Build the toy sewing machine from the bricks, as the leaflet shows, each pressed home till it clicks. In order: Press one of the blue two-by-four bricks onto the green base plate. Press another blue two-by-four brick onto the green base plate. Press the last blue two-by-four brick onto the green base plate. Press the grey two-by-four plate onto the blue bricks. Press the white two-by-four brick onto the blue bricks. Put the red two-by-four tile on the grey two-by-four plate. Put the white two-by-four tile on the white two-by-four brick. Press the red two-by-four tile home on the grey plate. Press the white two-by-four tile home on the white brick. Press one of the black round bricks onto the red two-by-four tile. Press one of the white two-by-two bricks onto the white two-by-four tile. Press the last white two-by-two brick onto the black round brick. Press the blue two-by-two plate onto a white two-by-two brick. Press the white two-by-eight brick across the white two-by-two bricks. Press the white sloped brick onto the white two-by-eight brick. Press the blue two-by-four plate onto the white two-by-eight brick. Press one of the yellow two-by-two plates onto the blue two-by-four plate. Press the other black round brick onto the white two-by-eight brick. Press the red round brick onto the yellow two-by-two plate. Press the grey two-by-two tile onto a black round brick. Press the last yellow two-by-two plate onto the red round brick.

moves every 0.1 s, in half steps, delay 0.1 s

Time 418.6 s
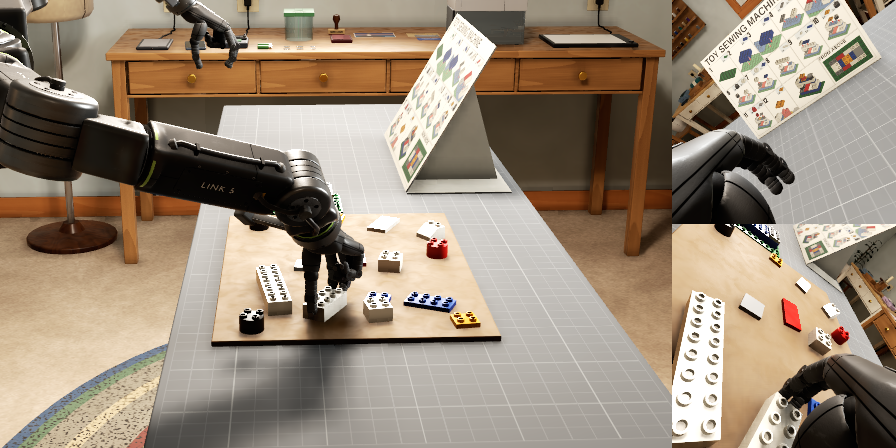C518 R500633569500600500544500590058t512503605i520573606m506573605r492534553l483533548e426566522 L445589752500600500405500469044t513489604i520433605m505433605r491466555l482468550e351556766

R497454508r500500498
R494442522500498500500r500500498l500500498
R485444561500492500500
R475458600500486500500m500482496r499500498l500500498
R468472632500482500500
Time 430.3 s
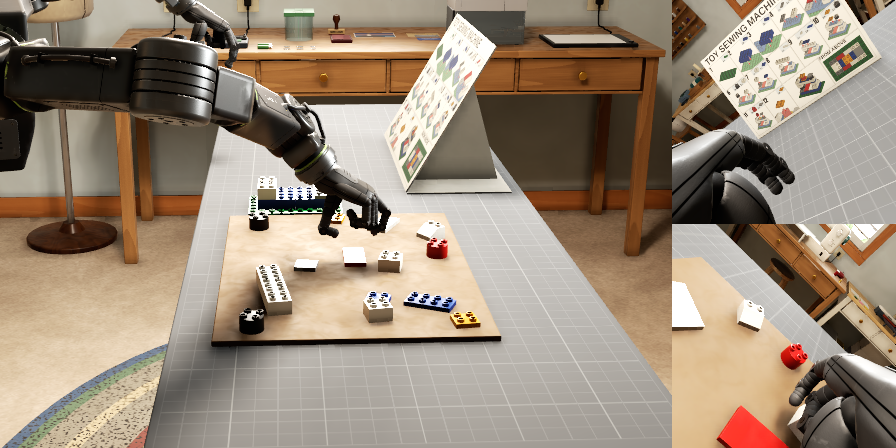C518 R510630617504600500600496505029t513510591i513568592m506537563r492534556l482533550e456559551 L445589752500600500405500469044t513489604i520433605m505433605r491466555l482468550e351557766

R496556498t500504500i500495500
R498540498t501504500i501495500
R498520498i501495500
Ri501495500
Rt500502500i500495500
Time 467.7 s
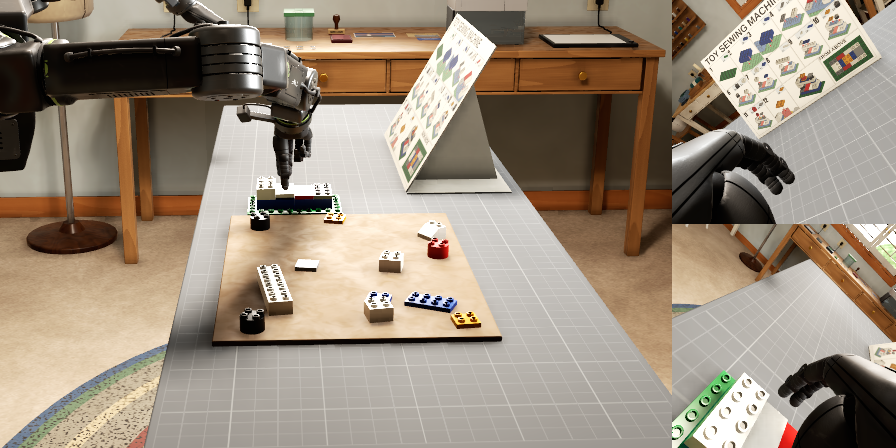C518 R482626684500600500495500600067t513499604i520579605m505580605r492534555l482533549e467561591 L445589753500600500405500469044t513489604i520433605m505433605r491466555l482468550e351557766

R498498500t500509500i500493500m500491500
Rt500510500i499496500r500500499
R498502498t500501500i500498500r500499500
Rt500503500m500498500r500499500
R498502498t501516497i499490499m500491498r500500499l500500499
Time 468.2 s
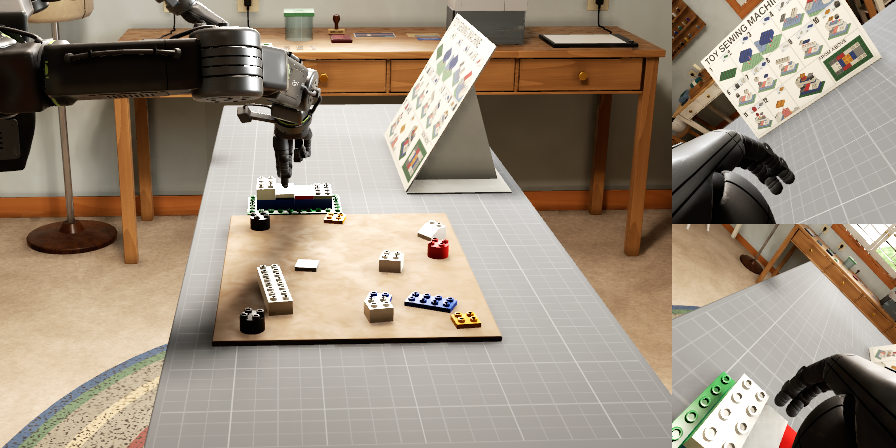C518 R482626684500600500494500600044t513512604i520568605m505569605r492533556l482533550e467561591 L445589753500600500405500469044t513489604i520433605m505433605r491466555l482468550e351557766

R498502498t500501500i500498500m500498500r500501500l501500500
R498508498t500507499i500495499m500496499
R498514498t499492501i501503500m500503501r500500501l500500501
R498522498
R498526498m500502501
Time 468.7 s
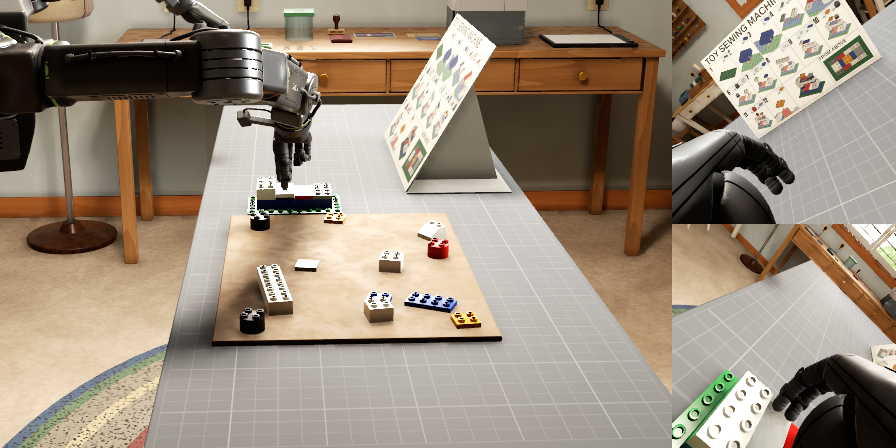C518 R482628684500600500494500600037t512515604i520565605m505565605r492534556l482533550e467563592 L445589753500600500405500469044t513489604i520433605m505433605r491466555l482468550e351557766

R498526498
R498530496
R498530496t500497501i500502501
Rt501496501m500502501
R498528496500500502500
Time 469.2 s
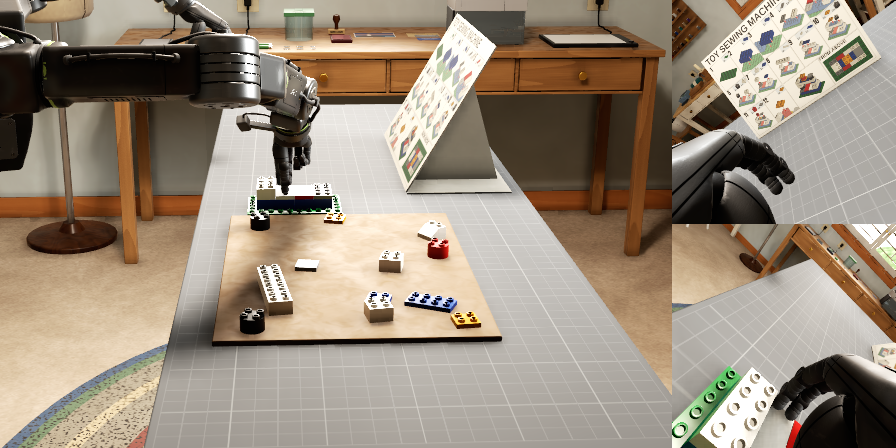C518 R481629684501600501494499600038t512515604i520565605m505565605r492534556l482533550e467564592 L445589752500600500405500469044t513489604i520433605m505433605r491466555l482468550e351557766

R500524496t501495501i500503501
R498506496
R498488496t501495501e500488498
R498484496t501494501i500504500
hold
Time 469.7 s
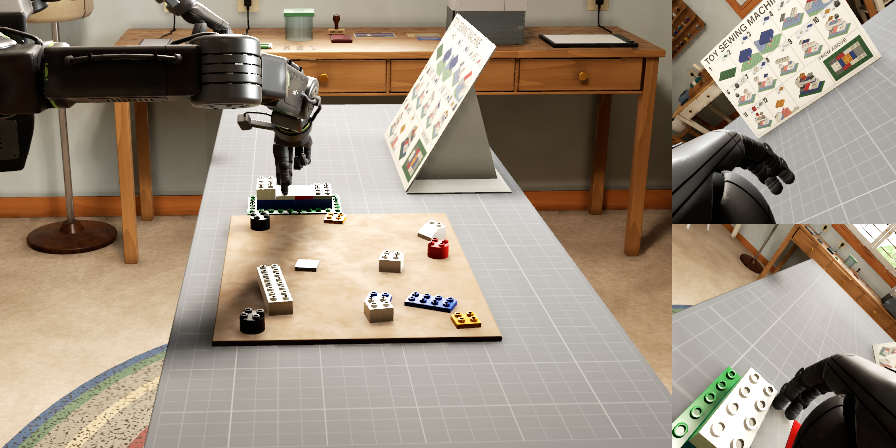C518 R482628684499600500494500600044t513510605i520567606m505567606r492534556l482533550e467563592 L446590753500600500405500469044t513489604i520433605m505433605r491466555l482468550e351557766

Rt500501500i500499500
Rt500503500i500498500m500499500
hold
R500498498t500498500i500504500m500504500
R500490498t500495500i500506500m500506500
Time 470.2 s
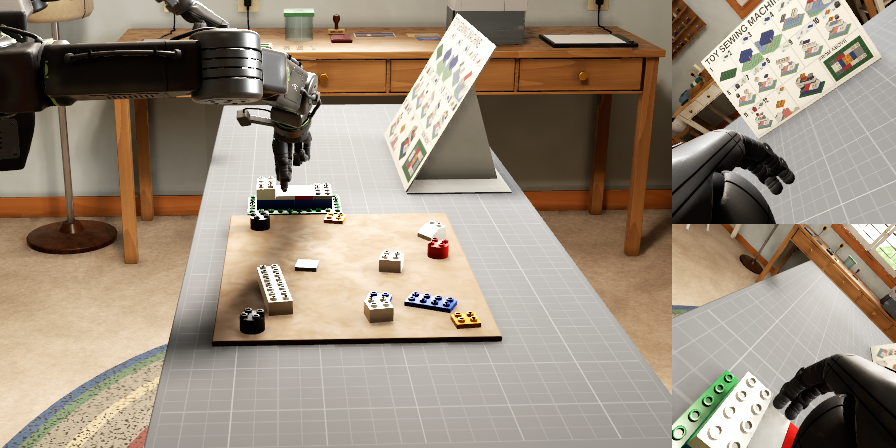C518 R481627684500600501494499600043t513512605i520567606m505567606r492534556l482533550e467562592 L445589753500600500405500469044t513489604i520433605m505433605r491466555l482468550e351557766

R498480496
R497466492500498500500
R494456479500494500500
R484458448500482500500
R475468416500472500500e495494423
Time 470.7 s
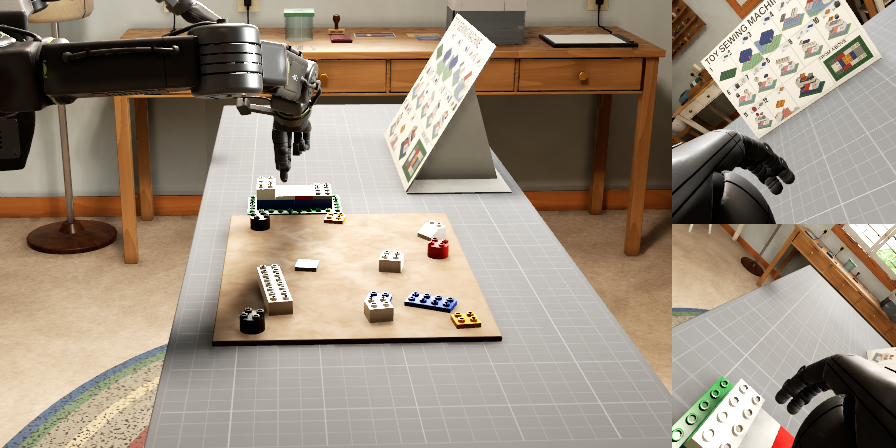C518 R481621681500600500490500600053t513507605i520572606m505572606r492534556l482533550e467559587 L445590753500600499405500469044t513489604i520433605m505433605r491466555l482468550e351557766

R469482391500464500500
R468496385500460500500
R467512391498460500500
R470522403498464502500
R476528426498474502500
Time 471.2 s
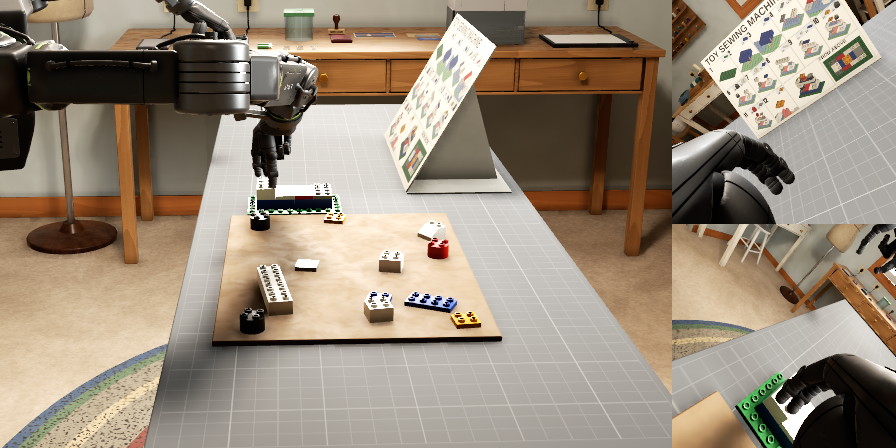C518 R474620658501600500464500593053t513507605i520572606m505572606r492534556l482533550e464562568 L445589753500600500405500469044t513489604i520433605m505433605r491466555l482468550e351557766

R484528448500482502500
R490520473
R495510488
hold
hold
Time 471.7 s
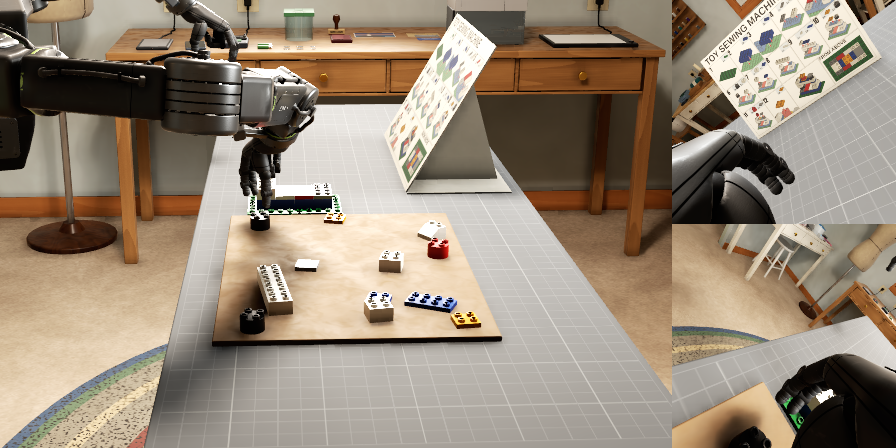C518 R473624652500600500457500590053t513507605i520572606m505572606r492534556l482533550e462565563 L445589753500600500405500469044t513489604i520433605m505433605r491466555l482468550e351557766

hold
R500518500498506500500t500502500i500497500m500495500e503498506
R502536502498510500500
R502546502i500496500m500495500
R500542500t500502500i500496500m500494500
R498530498500502498500t500502500i500496500m500494500
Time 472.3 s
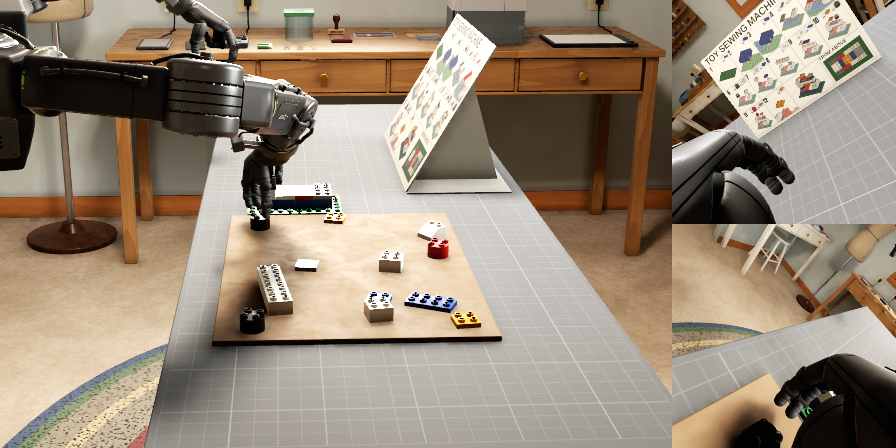C518 R473630652499600499461500592047t513508605i520569606m505567606r492534556l482533550e463566564 L445589753500600500405500469044t513489604i520433605m505433605r491466555l482468550e351557766

R498520498i500495500m500494500
Rt500502500i500495500m500494500
Rt500503500i500494500m500494500
R498500498i500494500m500494500
Rt500504500i500493500m500494500
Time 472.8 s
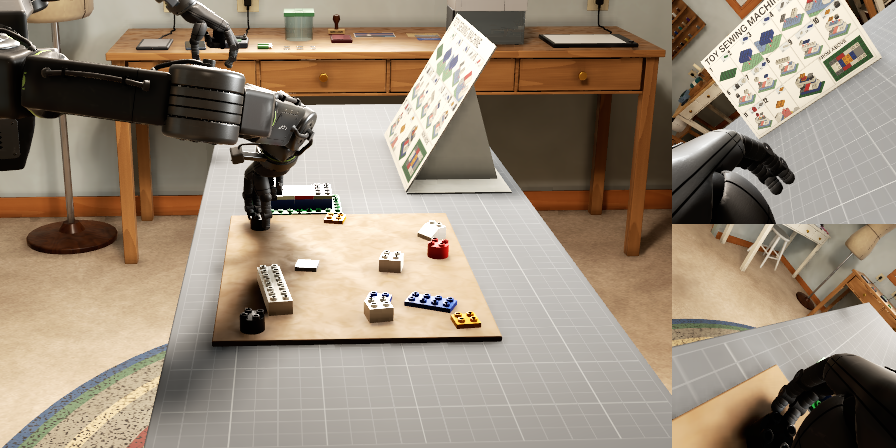C518 R473633652500600499461501592034t513512605i520560606m505557606r492534556l482533550e463568564 L445589753500600500405500469044t513489604i520433605m505433605r491466555l482468550e351557766

Rt500505499i500493499m500494499
Rt500506499i500493499m500494499
Rt499501500i500494500m500499500
Rt500506499i500499500m500498499
Rt501517497i499495498m500493497r500500498l501500498
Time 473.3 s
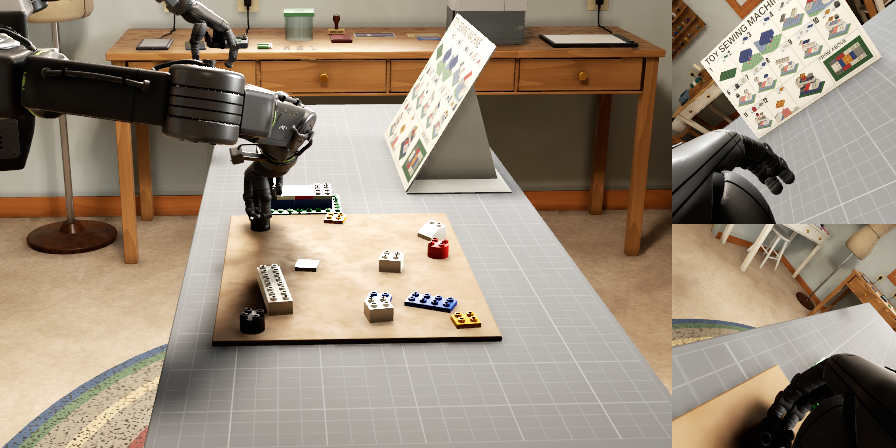C518 R473633652500600499461501592028t513513605i520553606m505553606r492534556l482533550e463568564 L445589753500600500405500469044t513489604i520433605m505433605r491466555l482468550e351557766

Rt502527493i498491496m500489495
Rt503529491i498487495m499487493r500500497
R498496500i498486495m499485493l501500498
R502486502r500500498
R505474508500502500500r500500498l500500498
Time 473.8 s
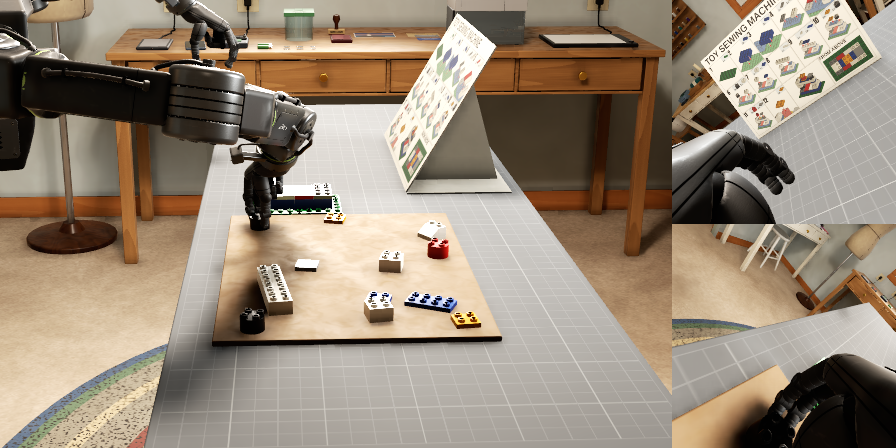C518 R473633652500600499461501592024t513517604i521554605m505553605r492534553l483533547e463568564 L445589753500600500405500469044t513489604i520433605m505433605r491466555l482468550e351557766

R514458519500506500500r500500498l500500498
R527444536500512500500e510470529 Le502500500
R543426558500518500500r500500498l500500498e514460549
R557420579502524500500e518458574
R572440597502530500500
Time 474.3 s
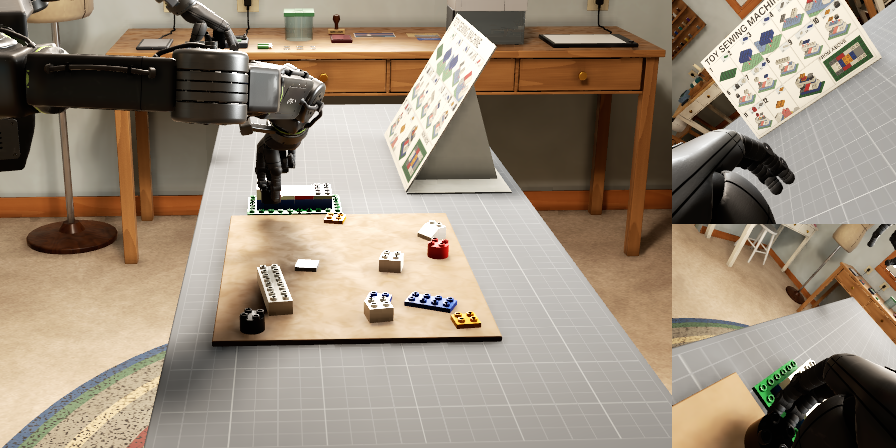C518 R479622660500600499468501595024t513517604i521554605m505553605r492533550l482533545e464564569 L445589752500600500405500469044t513489604i520433605m505433605r491466555l482468550e351557766

R579470607502534500500r500501498l500501499
R579506605502534498500
R570528596500530498500
R550540569500522498500
R531542541502514498500r500501499l500501499
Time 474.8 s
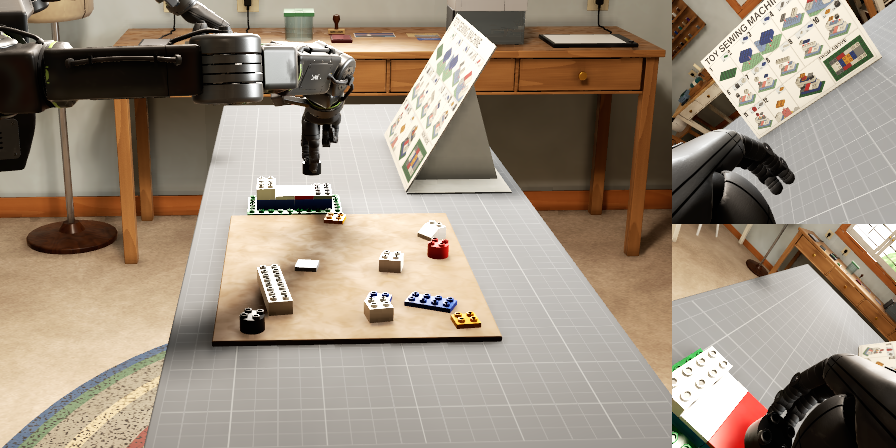C518 R496620683499600499492501600024t513517604i521554605m505553605r492534548l482534544e467564595 L445590753500600500405500469044t513489604i520433605m505433605r491466555l482468550e351557766

R513530517
hold
hold
Ri497485495r499501499
hold
R500500496
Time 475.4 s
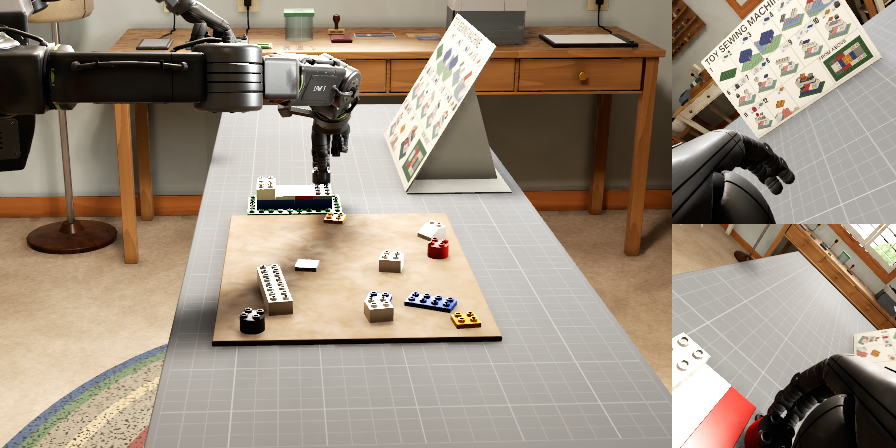C518 R498624686500600500495500600024t513517604i520554605m505552605r492536547l482535543e467567598 L445589753500600500405500469044t513489604i520433605m505433605r491466555l482468550e351557766

R501506494
R501512494
R501512494
R500508496
R496504498e500498504
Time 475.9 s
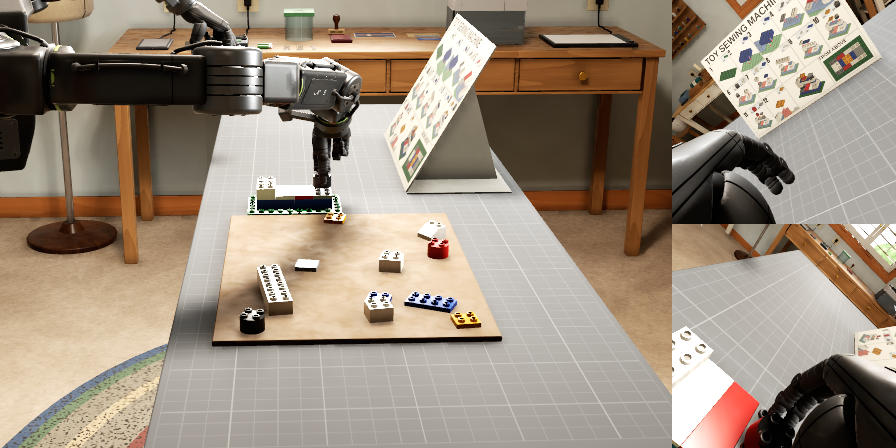C518 R498626685500600500495500600024t513516604i520554605m505552605r491536547l482535543e467568598 L445589753500600500405500469044t513489604i520433605m505433605r491466555l482468550e351557766

R494500497
R496498496
R501498494
R504500496
R504500500
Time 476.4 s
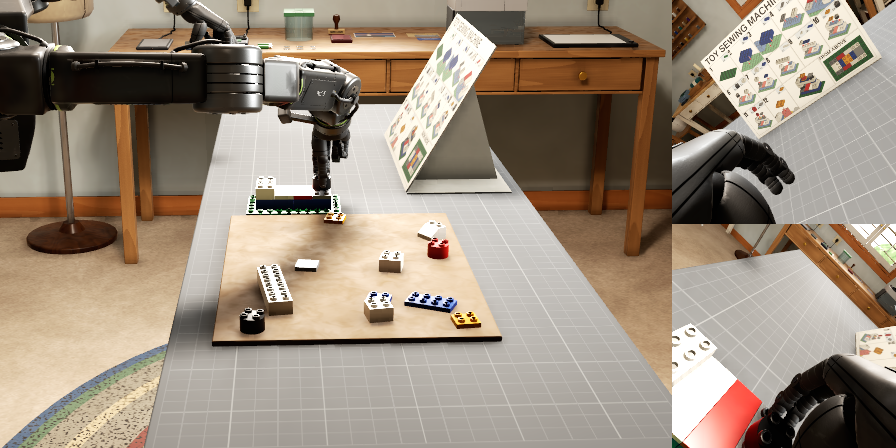C518 R498627685500600500495500600024t513516604i520554605m505552605r491536547l482535543e467567598 L445589753500600500405500469044t513489604i520433605m505433605r491466555l482468550e351557766

R500500502
R496500502
R494500499
R492500497
R496502496
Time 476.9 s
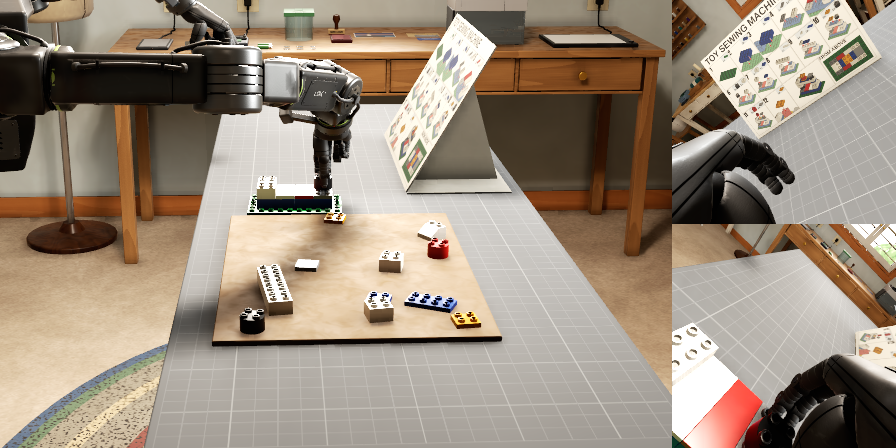C518 R498627686500600500495500600024t513516604i520553605m505552605r491536547l482535543e467568599 L445589753500600500405500469044t513489604i520433605m505433605r491466555l482468550e351557766

R498504496
R500510496
R500514496
R500518496t502528492m500487495
R500520496
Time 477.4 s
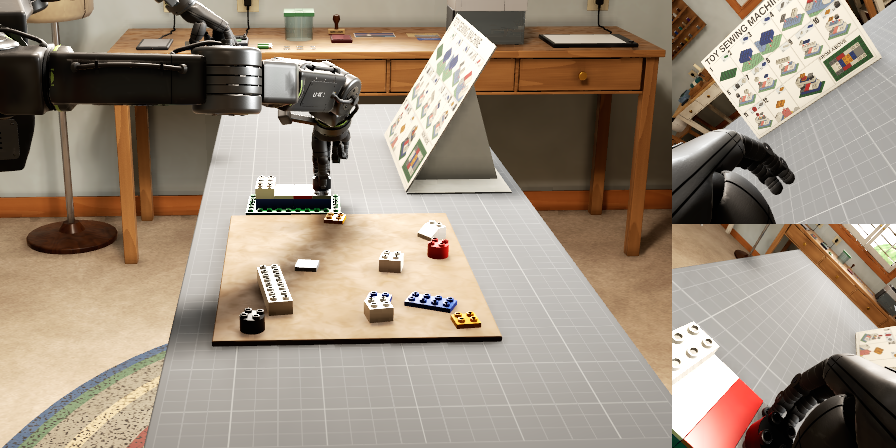C518 R498627685500600501495499600024t513516604i520554605m505552605r491536547l482535543e467568598 L445589753500600500405500469044t513489604i520433605m505433605r491466555l482468550e351557766

hold
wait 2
R500508496t500515497i499493498m499493497
R500500496t500501500i500500501m500499500
R500498496t500499500i500501500m500501500
R500496496t500499500i500502500m500502500
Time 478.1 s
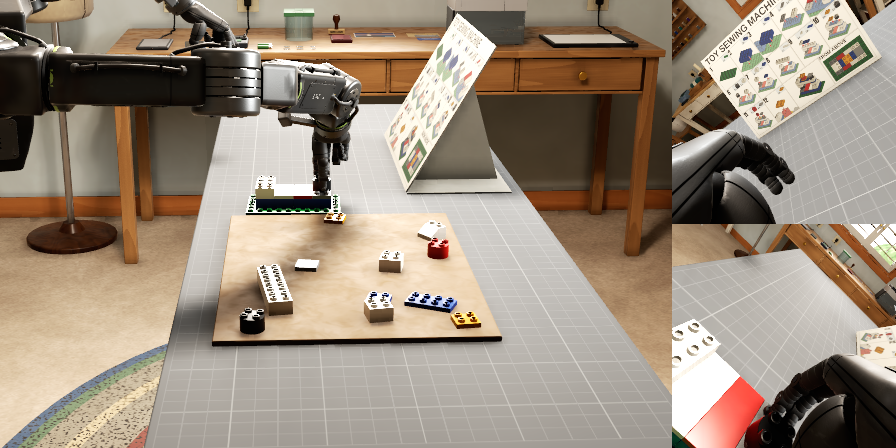C518 R498628685500600500495500600026t514515604i520555606m506553606r491536547l482535543e467569599 L445590753500600500405500469044t513489604i520433605m505433605r491466555l482468550e351557766

R498494496t500498500i500502499m500502500
R496490498t500498500i500502500m500503500
R496482498t499493500i500510500m500512500r500500502l500499502
R498472496t499490500i500514500m500516500r500499503l501498503
R503460486i500514500m500515500r500498506l501498505
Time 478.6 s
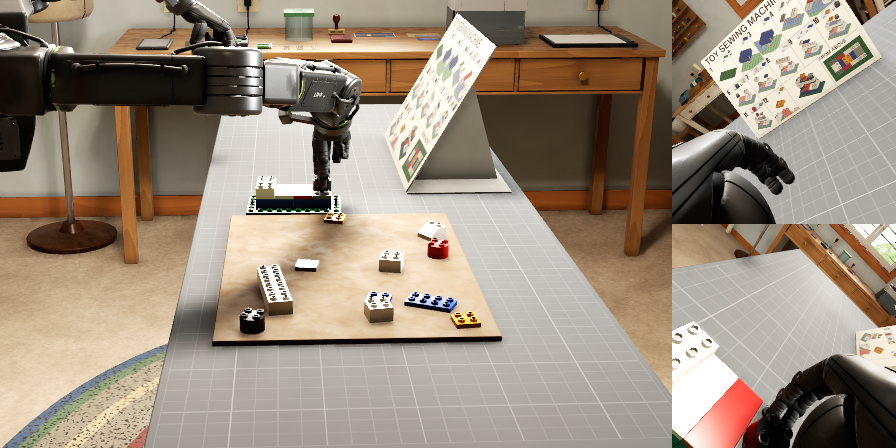C518 R498626685500600500495500600038t513510605i520561606m506561606r491536548l481534544e467567598 L445589753500600500405500469044t513489604i520433605m505433605r491466555l482468550e351557766

R509452471500502500500t500497500l500499502e502470478
R520456431500506500500r500500503l500500501e503466446
R531466394500510500500t500502500r500500503l500500501
R540482367500512500500r500500502l501499502
R543490357500512500500
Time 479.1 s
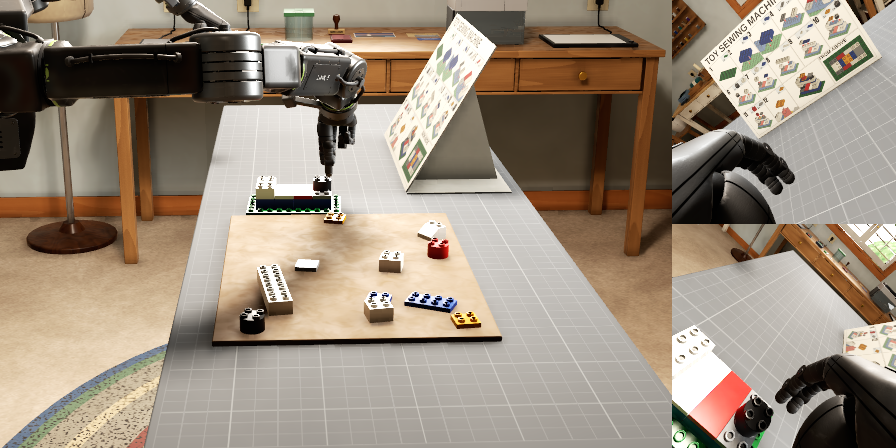C518 R502618673500600500499500600054t513506605i520572606m506573606r491534554l482533547e467562584 L445590753500600499405500469044t513489604i520433605m505433605r491466555l482468550e351557766

R545498355500512500500r500500501l501500501e485502400
R545502355498512500500l500500501
R543506357498512500500
R543510357498512500500l500500501
R543514357500512502500e474514433
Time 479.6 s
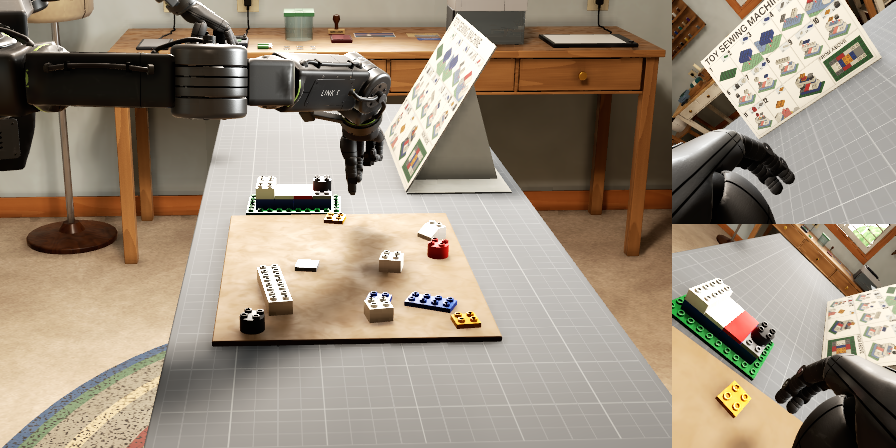C518 R512618642500600500508500600054t513506605i520572606m506573606r491534555l482532549e462563563 L445589753500600500405500469044t513489604i520433605m505433605r491466555l482468550e350557766

R544514359500510502500
R542518367500510500500
R536520381500510500500
R526522408498508500500
R518522435498506500500
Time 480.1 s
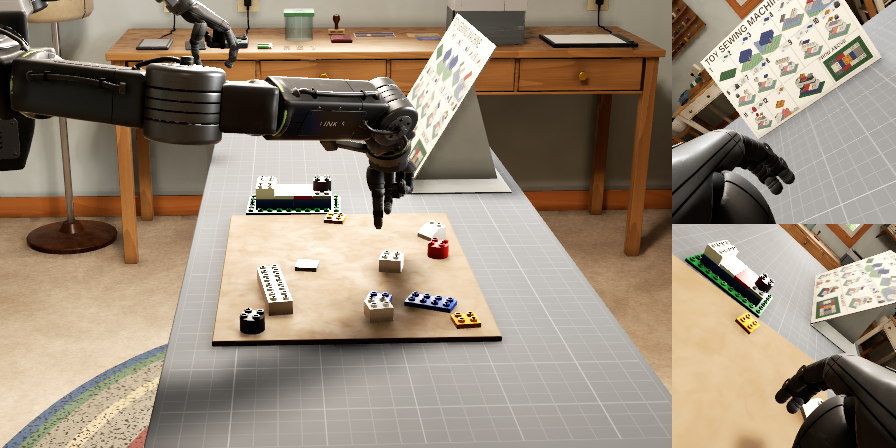C518 R521621616500600501515499599054t513506605i520572606m506573606r491534555l482532550e458566553 L445589752500600500405500469044t513489604i520433605m505433605r491466555l482468550e351557766

R509514465
hold
hold
hold
hold
hold
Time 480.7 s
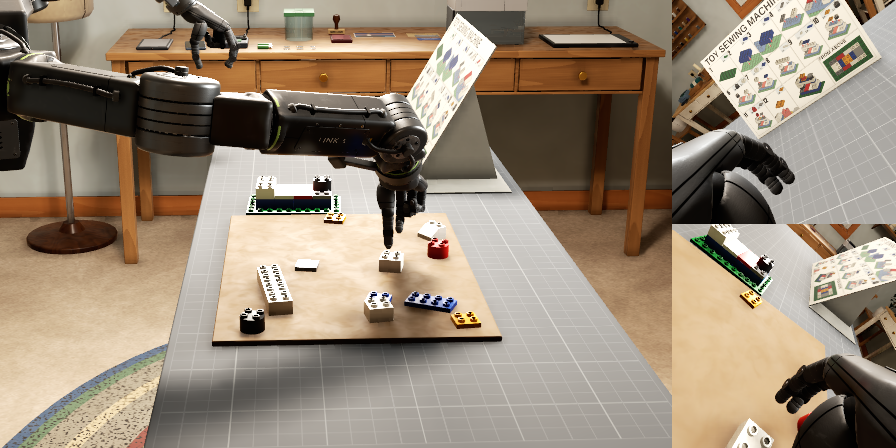C518 R523624607500600500518500598054t513506605i520572606m506573606r491534555l482532550e457568551 L445589752500600500405500469044t513489604i520433605m505433605r491466555l482468550e351557766

R498500502
hold
R498500502
hold
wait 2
R498518500t500505500i500496500m499495500
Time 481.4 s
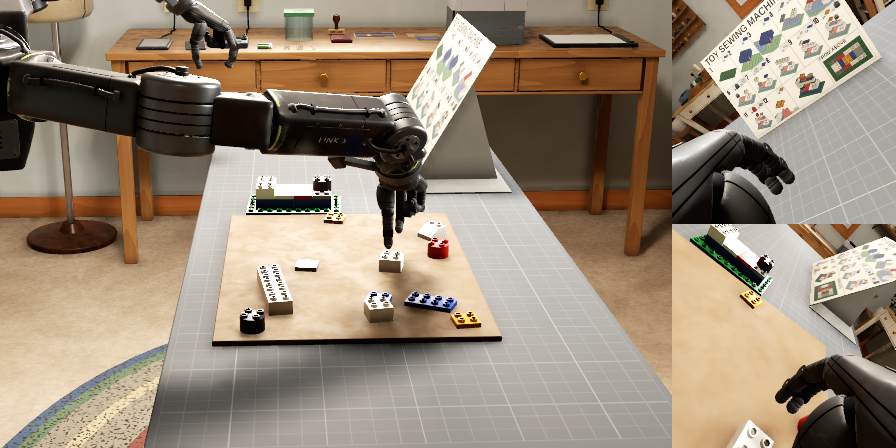C518 R523624607500600500518500598054t513506605i520572606m506573606r491534555l482532550e457568551 L445589752500600500405500469044t513489604i520433605m505433605r491466555l482468550e351557766

R498536498e503508508
R498544498m500495500e505514510
R498538498500502498500t500504500i500496500m500495500
R498528500t500504500i500495500m500494500
R498516500t500504500i500495500m500494500
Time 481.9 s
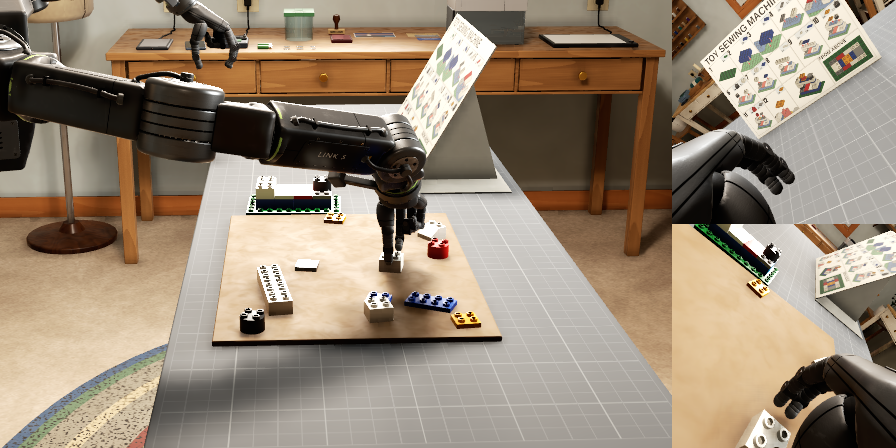C518 R523632607500600500519500598041t513512605i520566606m505565606r491534555l482532550e457571552 L445589752500600500405500469044t513489604i520433605m505433605r491466555l482468550e351557766

R498508498t500504500i500494500m500494500
Rt500504500i500494500m500494500
R498500500t500504500i500494500m500494500
R498498500t500504500i500494500m500494500
Rt499500500i500494500m500499500
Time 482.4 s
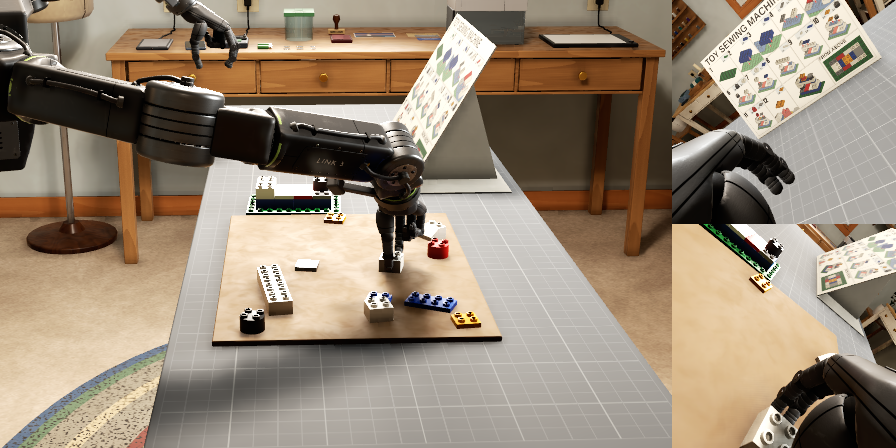C518 R524633607500600500519500598029t513516605i520558606m505557606r491534555l482532550e457571552 L445589752500600500405500469044t513489604i520433605m505433605r491466555l482468550e351557766

Rt500502500i500498500m500498499
Rt501512497i499495498m500494497r500500499l500501499
Rt502523494i498491497m500489496r500500497l501501498
Rt503530490i498487495m499487494
Rt502528491i498487496m499487495l501500498
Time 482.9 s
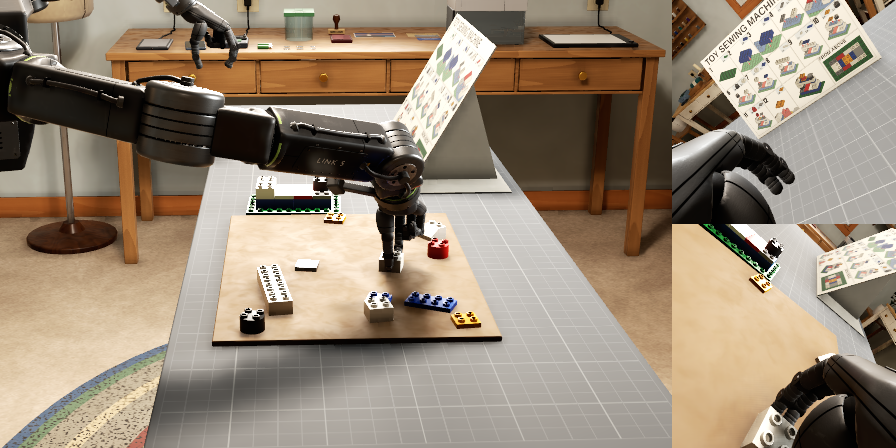C518 R524633607500600500519500598026t513518604i520557605m506556605r491534553l482533548e457571552 L445589752500600500405500469044t513489604i520433605m505433605r491466555l482468550e351557766

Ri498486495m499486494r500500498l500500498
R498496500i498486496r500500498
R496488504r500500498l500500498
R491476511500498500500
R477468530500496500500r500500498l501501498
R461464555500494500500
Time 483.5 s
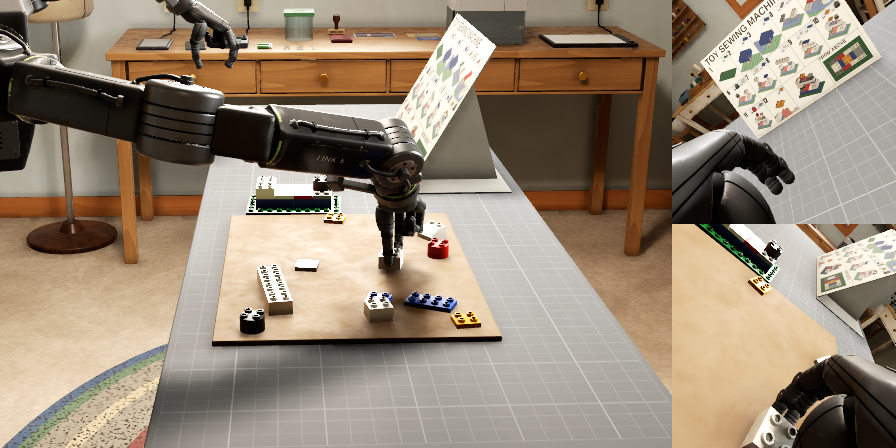C518 R523631609500600500518500598026t513518604i520556605m505556605r492534550l482533545e457570552 L445589752500600500405500469044t513489604i520433605m505433605r491466555l482468550e351557766

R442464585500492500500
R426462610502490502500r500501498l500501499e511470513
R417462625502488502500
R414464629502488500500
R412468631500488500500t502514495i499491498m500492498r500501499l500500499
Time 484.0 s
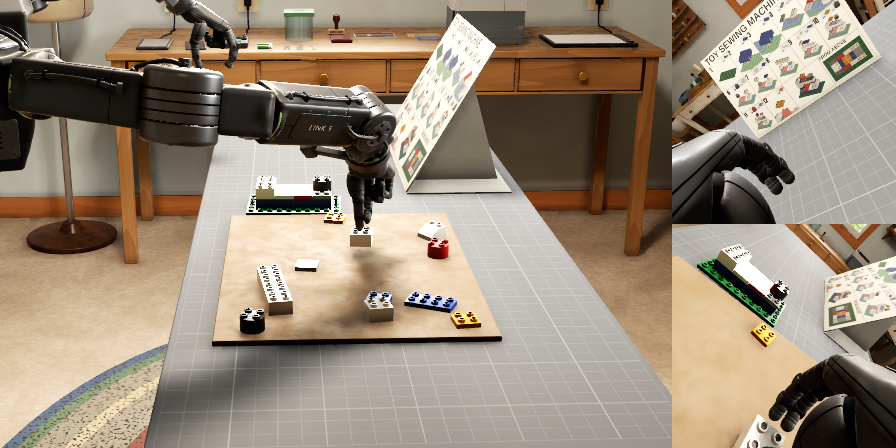C518 R511624627500600500512500599002t514533601i519548603m505548602r492535548l482535544e458565553 L445589752500600500405500469044t513489604i520433605m505433605r491466555l482468550e351557766

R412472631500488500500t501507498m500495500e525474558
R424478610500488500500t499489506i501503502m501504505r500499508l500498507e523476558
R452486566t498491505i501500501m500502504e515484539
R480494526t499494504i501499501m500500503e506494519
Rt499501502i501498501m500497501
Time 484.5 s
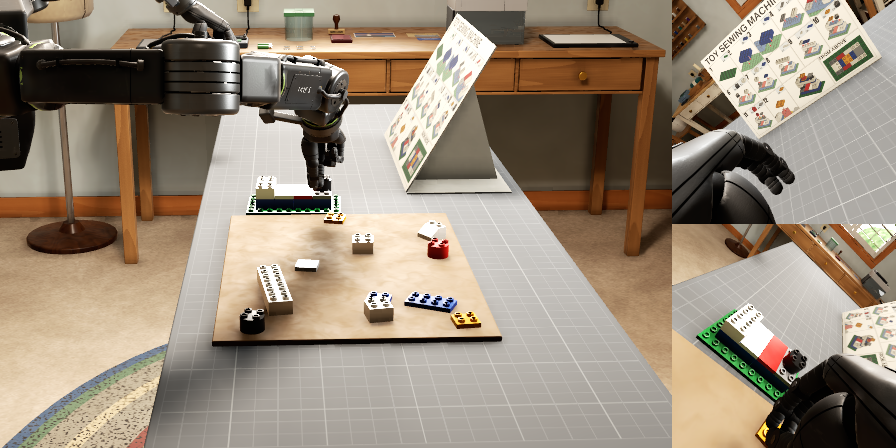C518 R494618652501600499504501600002t513532603i519547605m505545605r492534554l482533549e463559564 L445590753500600500405500469044t513489604i520433605m505433605r491466555l482468550e351557766

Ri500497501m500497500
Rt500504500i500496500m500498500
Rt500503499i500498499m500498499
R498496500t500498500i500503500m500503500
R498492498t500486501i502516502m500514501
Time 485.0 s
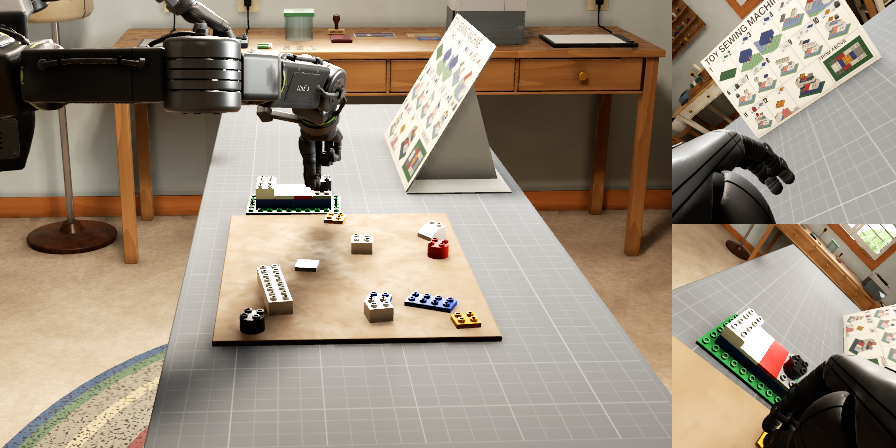C518 R494618652500600500504500600000t513534605i520543605m505542605r492534556l482533550e463559564 L445589753500600500405500469044t513489604i520433605m505433605r491466555l482468550e351557766

R498492498t500475500i501526501m501524501
R498494498t500475500i500521500m500525500
Ri499517498m500519499
Ri499508499
hold
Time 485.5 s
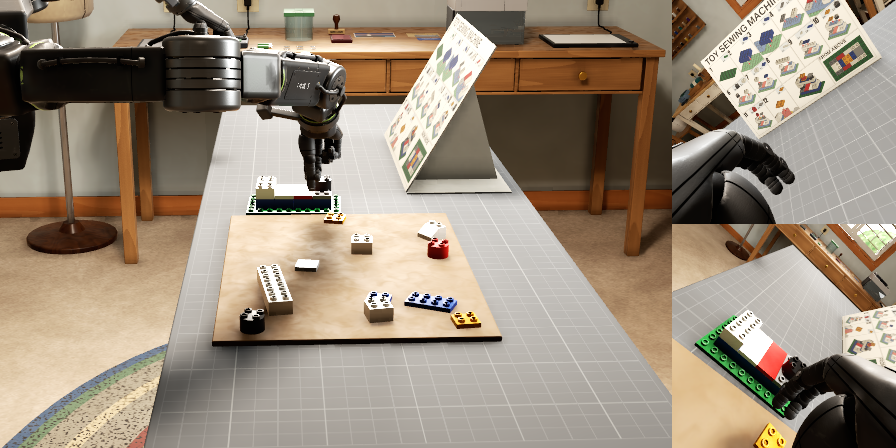C518 R494617652500600500504500600050t512508605i520570606m506570605r492534556l482533550e462559564 L445589753500600500405500469044t513489604i520433605m505433605r491466555l482468550e351557766

hold
hold
hold
R498500496
hold
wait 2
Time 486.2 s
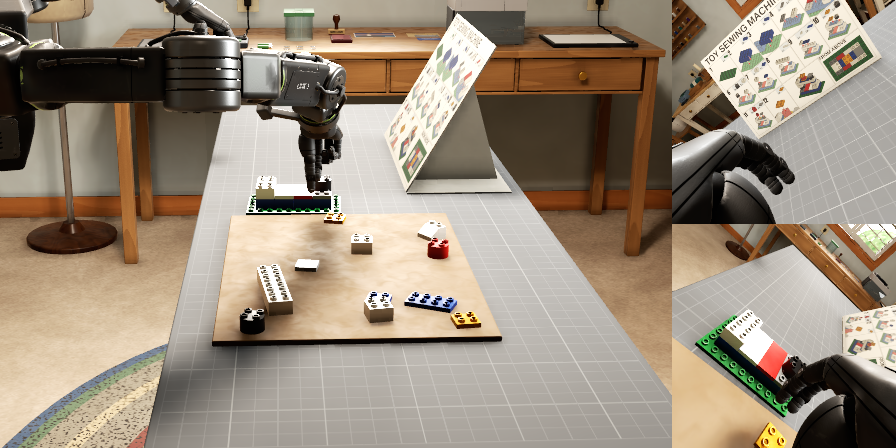C518 R494618652500600500504500600054t512506605i520572606m506573605r492534556l482533550e462559564 L445589753500600500405500469044t513489604i520433605m505433605r491466555l482468550e351557766

R502492482500506500500
R507486464500514500500
R516484433500528500500
R522488406500540500500
R528494380500550500500e453486416
R534498366500554500500
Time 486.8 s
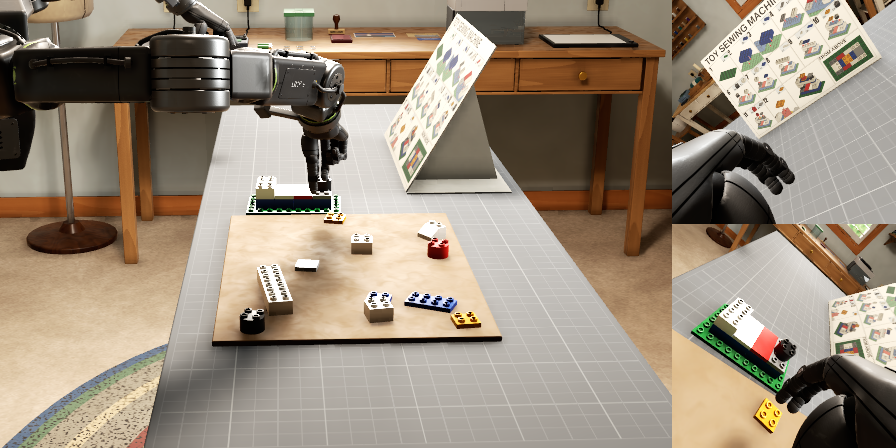C518 R497615640500600500521500598054t512506605i520572606m506573605r492534556l482533550e457557552 L445589753500600500405500469044t513489604i520433605m505433605r491466555l482468550e351557766

R534500360500558500500
R534504358500558500500
R534506358500558500500
R534508358500558500500e441512439
R536510359498560500500e446510449
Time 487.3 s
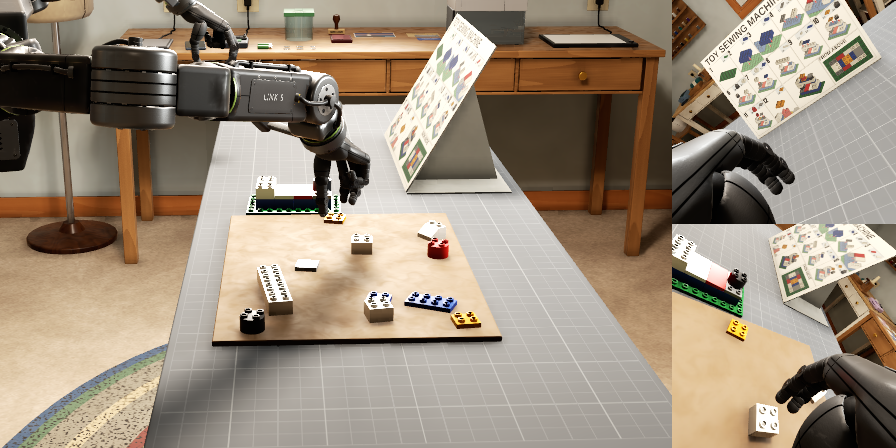C518 R505616610500600501560499580054t512506605i520572606m506573605r492534556l482533550e443559534 L445589752500600500405500469044t513489604i520433605m505433605r491466555l482468550e351557766

R534514360498560500500
R534516360498558500500
R534518360500558500500
R534520368498554500500
R531522380498550500500
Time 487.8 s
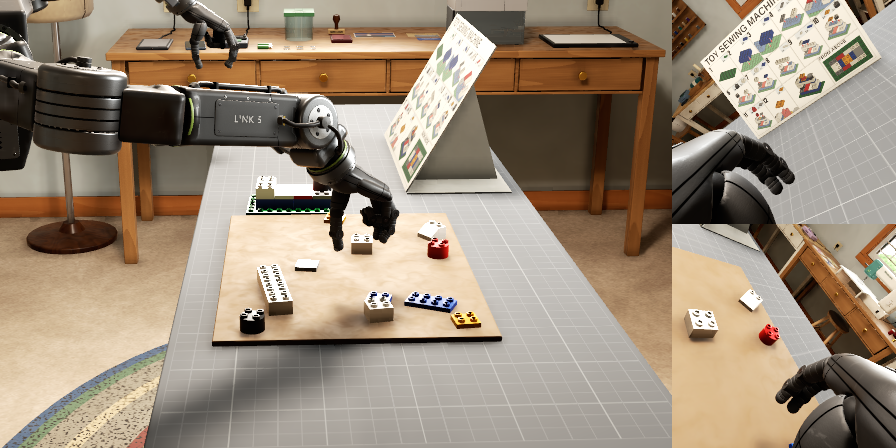C518 R513620580500600501589500546054t512506605i520572606m506573605r492534556l482533550e432563525 L445589752500600500405500469044t513489604i520433605m505433605r491466555l482468550e351557766

R522522408498538500500
R516522435498528500500
R509514465
R503506484
hold
